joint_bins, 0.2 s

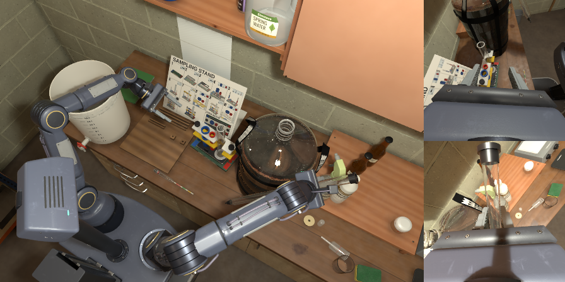R joints 6 1 -24 76 -10 45 17, 478 -562 468, 66 -33 -68, -67 -67 -33, 27. L joints -1 25 5 83 35 67 -109, 518 56 370, 8 -82 -57, -97 6 -23, 66. Torso joints 580. Base. Camera 8 -456 1448, 39 25 -89, 51 -86 -2

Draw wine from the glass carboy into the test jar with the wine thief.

121 119 136 119 130 127 114 0 150 129 129 128 163 132 133 159 128 128 128 128
